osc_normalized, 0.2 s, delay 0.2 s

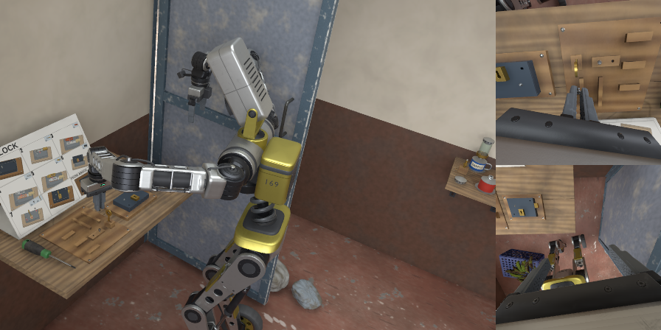R 304 -181 1152, 0 0 -100, 0 -100 0, 110. L 503 195 895, 0 0 -100, 48 88 0, 8. Base. Camera -237 1425 2005, 16 -83 -53, -95 -27 14

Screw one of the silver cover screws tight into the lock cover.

[0.000, 0.000, 0.000, 0.000, 0.000, 0.000, -1.00, -0.069, -0.142, -0.002, 0.001, 0.000, 0.618, 1.00, 0.000, 0.000, 0.000]
